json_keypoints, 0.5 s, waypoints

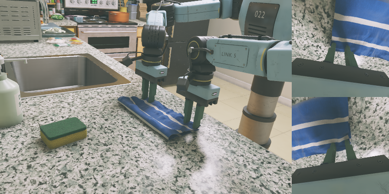R 451 -35 929, 0 0 -100, 37 -93 0, 26. L 370 145 929, 1 0 -100, 37 -93 0, 26. Camera 684 697 1255, -27 -88 -39, -96 26 8
{"right": {"points": [450.5, -35.5, 1048.8, 442.1, -14.0, 928.8, 459.0, -56.6, 928.8]}, "left": {"points": [369.7, 144.5, 1048.7, 378.7, 123.8, 928.6, 361.9, 166.2, 928.7]}}

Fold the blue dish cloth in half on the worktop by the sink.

{"right": {"points": [468.1, -26.5, 1092.3, 453.7, 9.9, 972.3, 482.7, -63.0, 972.3]}, "left": {"points": [391.1, 149.7, 1091.1, 406.0, 114.1, 970.9, 377.2, 186.7, 971.2]}}
